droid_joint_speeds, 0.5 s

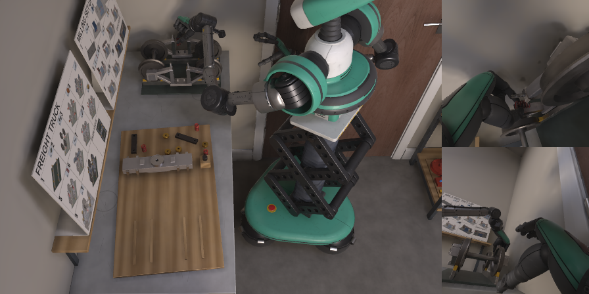R joints -29 34 -13 126 11 37 26, 363 -97 91, 70 69 -15, 29 -9 95, 96, tips 15 -12 123, 21 106 124, 4 106 125, -13 107 122, -28 104 102. L joints 62 17 -49 87 18 -73 -12, 661 65 120, 46 42 -78, -69 72 -2, 3, tips 15 -35 124, 16 -60 125, 7 -45 62, -10 -42 56, -22 -41 51. Torso joints 253. Base. Camera -365 1139 1299, 37 -48 -79, -80 -60 -1

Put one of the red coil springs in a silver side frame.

[0.00, 0.00, 0.00, 0.00, 0.00, 0.00, 0.00, 0.00, 0.000, 0.000, 0.000, 0.000, 0.000, 0.000, 0.000, 0.000, 0.000, 0.000, 0.000, 0.000, 0.000, 0.000, 0.000, -0.07, 0.01, -0.03, -0.02, -0.05, 0.08, 0.03, 1.00, 0.000, 0.000, 0.000, 0.000, 0.000, 0.000, 0.000, 0.000, 0.000, 0.000, 0.000, 0.000, 0.000, 0.000, 0.000, 0.000, 0.000, 0.000, 0.000]
